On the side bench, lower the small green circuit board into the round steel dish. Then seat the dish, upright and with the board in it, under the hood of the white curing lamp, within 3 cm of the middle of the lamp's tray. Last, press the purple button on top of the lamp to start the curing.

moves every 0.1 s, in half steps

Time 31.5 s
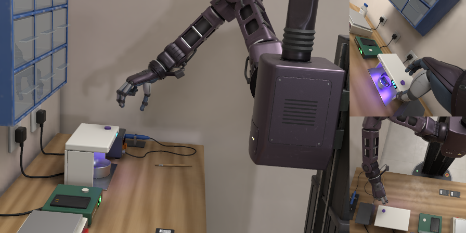C516 R478601616479597490411477461052t512507604i520572605m505572605r492534556l482533550e553517621

hold
hold
hold
hold
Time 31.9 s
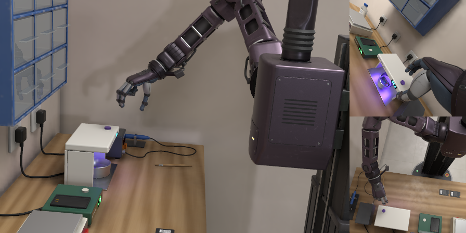C516 R478601616479597490411477461052t512507604i520572605m505572605r492534556l482533550e553517621

hold
hold
hold
hold
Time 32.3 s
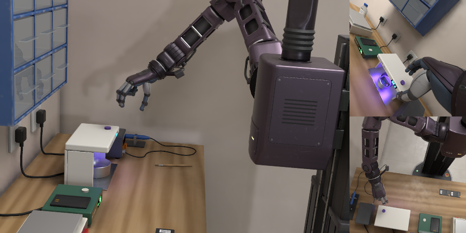C516 R478601616479597490411477461052t512507604i520572605m505572605r492534556l482533550e553517621

hold
hold
hold
hold
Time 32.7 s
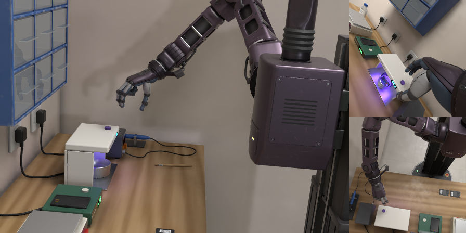C516 R478601616479597490411477461052t512507604i520572605m505572605r492534556l482533550e553517621

hold
hold
hold
hold
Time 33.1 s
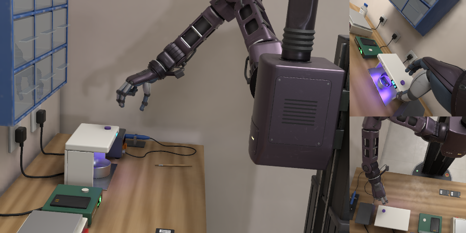C516 R478601616479597490411477461052t512507604i520572605m505572605r492534556l482533550e553517621

done
